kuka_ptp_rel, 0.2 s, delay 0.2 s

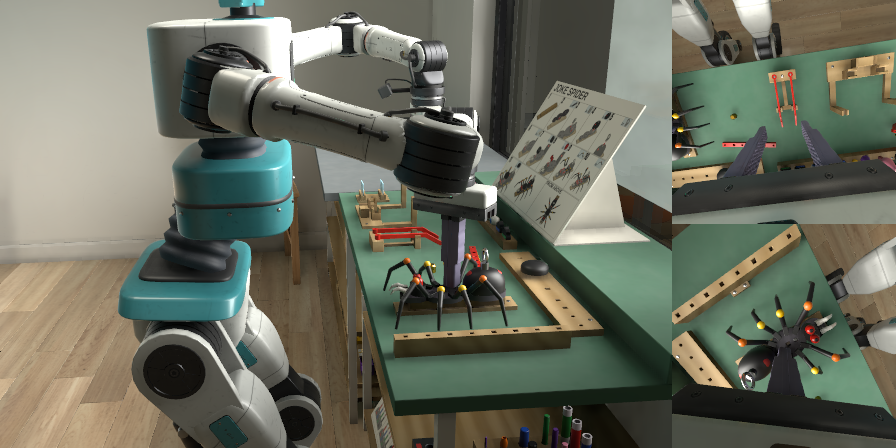R joints 77 33 -90 109 -103 87 -155, 401 -108 51, 0 0 -100, -78 63 0, 0. L joints 100 47 -102 115 -85 83 -113, 409 192 137, 0 0 -100, -2 100 0, 64. Torso joints 327. Base. Camera 161 -1146 497, 4 95 -31, 100 -5 -2

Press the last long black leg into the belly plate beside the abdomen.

R: PTP_REL {A1 -0.48, A2 -0.13, A3 -0.34, A4 -0.48, A5 -0.50, A6 -0.50, A7 -0.23}
L: PTP_REL {A1 -0.03, A2 -0.07, A3 0.00, A4 -0.19, A5 0.05, A6 0.01, A7 -0.12}
